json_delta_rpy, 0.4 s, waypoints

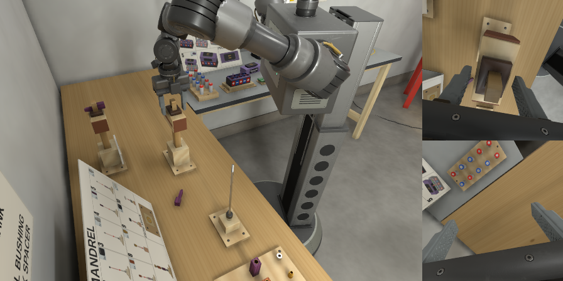R 472 -422 442, 0 0 -100, 0 100 0, 110. L 486 120 247, 0 0 -100, -92 -39 0, 62. Base. Camera 398 896 724, -4 -78 -63, -100 5 0

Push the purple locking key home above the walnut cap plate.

{"right": {"position": {"x": 0.0, "y": -0.1, "z": -0.1}}, "left": {"position": {"x": -11.8, "y": 28.1, "z": 15.5}, "rotation": {"roll": -1.5, "pitch": -0.4, "yaw": -2.0}}, "base": {"forward": 0.1, "left": 0.0, "turn_left": 0.0}}
